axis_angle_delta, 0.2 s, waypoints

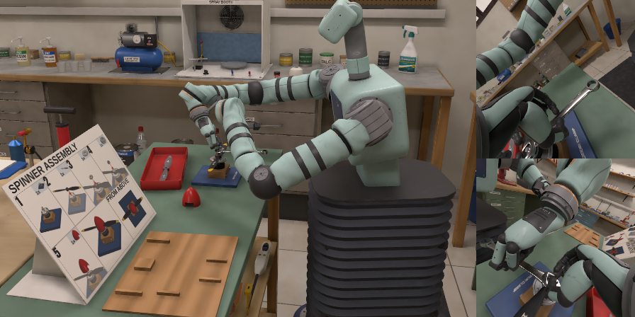R 494 -65 104, -41 -1 -91, -4 100 1, 3, tips 15 28 90, 15 51 92, 6 36 62. L 424 -71 90, -7 -5 -100, 3 100 -6, 3, tips 16 -27 91, 16 -48 93, 5 -38 53. Base. Camera 416 1499 683, 1 -93 -36, -100 -1 -1

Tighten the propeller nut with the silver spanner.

right position: 0.0 0.0 -0.3; gripper: 0.3; thumb: 0.0 0.0 -0.1; index: -0.1 0.0 0.0; middle: 0.0 0.0 -0.1
left position: 0.0 0.0 -0.2; gripper: 0.0; thumb: 0.1 -0.9 -0.4; index: 0.1 0.8 -0.5; middle: 0.0 0.0 0.0
base: 0.0 0.0 0.0
